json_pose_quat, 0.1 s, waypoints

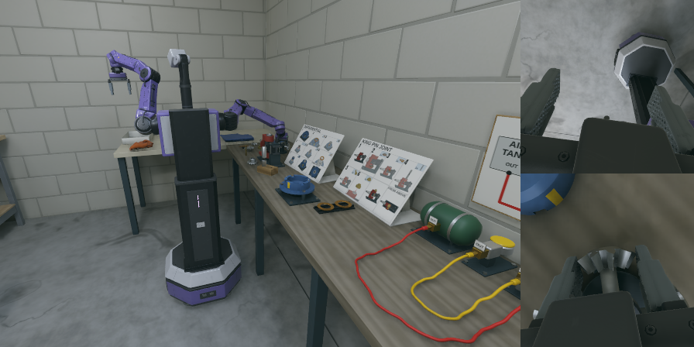R 381 -740 51, 45 -34 -83, -60 -80 1, 57. L 416 395 484, 0 0 -100, 0 -100 0, 94. Base. Camera -1550 57 556, 90 -28 -34, -30 -95 -1
{"right": {"position": [0.381, -0.740, 0.051], "rotation": [0.096, 0.908, -0.298, 0.279], "gripper": 0.057}, "left": {"position": [0.416, 0.395, 0.484], "rotation": [0.000, -1.000, 0.000, 0.000], "gripper": 0.094}, "base": [0.000, 0.000, 0.000]}

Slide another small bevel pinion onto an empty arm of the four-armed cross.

{"right": {"position": [0.381, -0.740, 0.050], "rotation": [0.095, 0.908, -0.298, 0.277], "gripper": 0.067}}
